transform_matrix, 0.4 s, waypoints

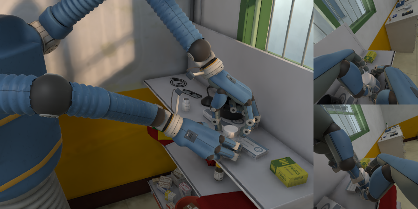R 838 321 52, 47 67 -57, 82 -57 0, 57, tips 26 32 198, 42 115 200, 12 115 199, -19 69 90. L 844 329 124, 1 -2 -100, -100 -5 0, 65, tips 26 -29 198, 42 -120 199, 11 -120 199, -18 -65 106. Camera 968 -630 710, -36 81 -46, 92 40 -2
right matrix: 0.328 0.820 0.469 0.838 0.469 -0.572 0.673 0.321 0.820 -0.001 -0.572 0.052; gripper: 0.057; thumb: 0.026 0.032 0.198; index: 0.042 0.115 0.200; middle: 0.012 0.115 0.199; ring: -0.019 0.069 0.090
left matrix: 0.053 -0.999 0.006 0.844 -0.998 -0.053 -0.019 0.329 0.020 -0.005 -1.000 0.124; gripper: 0.065; thumb: 0.026 -0.029 0.198; index: 0.042 -0.120 0.199; middle: 0.011 -0.120 0.199; ring: -0.018 -0.065 0.106

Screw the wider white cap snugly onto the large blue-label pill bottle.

right matrix: 0.331 0.819 0.469 0.838 0.469 -0.574 0.671 0.321 0.819 -0.003 -0.574 0.051; gripper: 0.043; thumb: 0.027 0.065 0.190; index: 0.040 0.097 0.196; middle: 0.011 0.099 0.194; ring: -0.019 0.068 0.090
left matrix: 0.536 -0.844 0.004 0.844 -0.844 -0.536 0.005 0.330 -0.002 -0.006 -1.000 0.124; gripper: 0.064; thumb: 0.026 -0.031 0.198; index: 0.042 -0.119 0.199; middle: 0.011 -0.119 0.199
